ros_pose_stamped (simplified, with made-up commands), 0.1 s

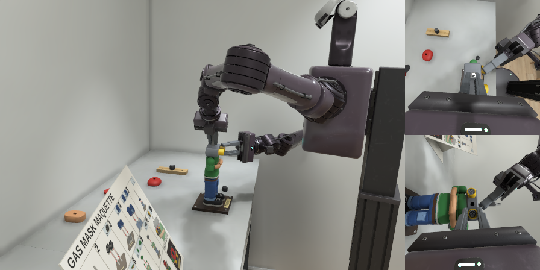R 407 77 210, 58 82 1, -1 0 100, 21. L 437 116 247, 15 -55 -82, -97 -26 0, 9. Base. Camera -50 1182 536, 43 -87 -22, -89 -45 3
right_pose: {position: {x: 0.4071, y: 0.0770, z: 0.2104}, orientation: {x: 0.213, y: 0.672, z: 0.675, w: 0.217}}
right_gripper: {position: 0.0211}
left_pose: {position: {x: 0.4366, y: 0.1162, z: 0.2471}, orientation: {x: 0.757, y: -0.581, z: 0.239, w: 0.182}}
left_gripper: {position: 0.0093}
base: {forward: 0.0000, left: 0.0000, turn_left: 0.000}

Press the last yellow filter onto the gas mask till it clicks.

right_pose: {position: {x: 0.4042, y: 0.0778, z: 0.2097}, orientation: {x: 0.215, y: 0.671, z: 0.675, w: 0.219}}
right_gripper: {position: 0.0002}
left_pose: {position: {x: 0.4359, y: 0.1157, z: 0.2474}, orientation: {x: 0.756, y: -0.581, z: 0.239, w: 0.182}}
left_gripper: {position: 0.0000}
